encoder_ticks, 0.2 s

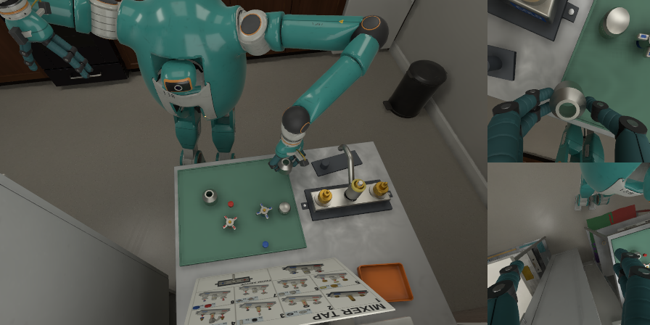R joints 120 86 -65 117 132 -110 -24, 289 -247 389, 0 0 -100, 0 100 0, 126, tips 0 -75 146, 12 74 147, -12 74 147. L joints 71 100 -77 127 -87 70 -12, 323 375 75, 0 0 -100, 57 -82 0, 42, tips 0 30 145, 12 -29 146, -12 -29 146. Torso joints 485. Base. Camera 795 306 877, -50 -7 -86, -13 99 -1
3416,3032,1303,3378,3545,800,1779,126,0,-75,146,12,74,147,-12,74,147,2858,3191,1174,3492,1055,2841,1910,42,0,30,145,12,-29,146,-12,-29,146,485,0,0,2048

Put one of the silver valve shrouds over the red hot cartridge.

3416,3031,1303,3377,3545,800,1779,126,0,-75,146,12,74,147,-12,74,147,2863,3246,1192,3430,1119,2863,1812,27,0,16,141,12,-18,144,-12,-19,144,485,0,0,2048
